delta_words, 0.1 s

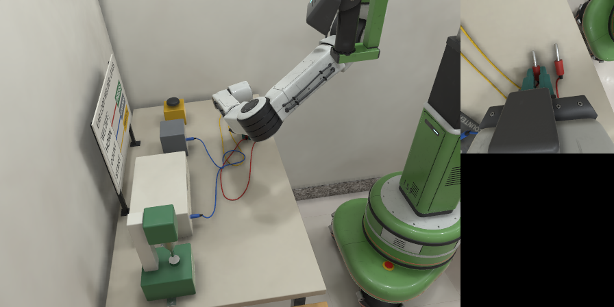R 6 895 1155, 7 98 21, 96 0 -29, 14. Base. Camera 910, -4 65 76, 100 7 0

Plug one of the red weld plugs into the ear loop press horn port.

R right 1 up 10 tipaway 0 close 14 B500500500
